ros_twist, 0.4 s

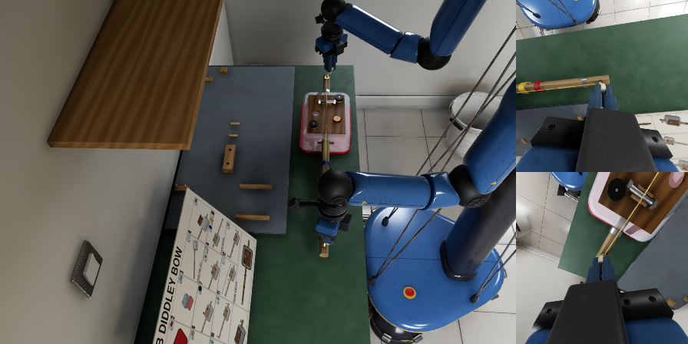R 417 -366 126, 0 0 -100, 80 60 0, 7. L 432 283 124, 0 0 -100, 32 95 0, 7. Base. Camera 493 830 1142, 11 -59 -80, -99 -8 -8

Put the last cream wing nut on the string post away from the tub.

right_twist: {linear: {x: 0.006, y: -0.006, z: -0.004}, angular: {x: 0.00, y: 0.00, z: 0.00}}
right_gripper: {position: 0.000}
left_twist: {linear: {x: 0.004, y: -0.003, z: -0.006}, angular: {x: 0.00, y: 0.00, z: 0.01}}
left_gripper: {position: 0.000}
cmd_vel: {linear: {x: 0.000, y: 0.000}, angular: {z: 0.000}}
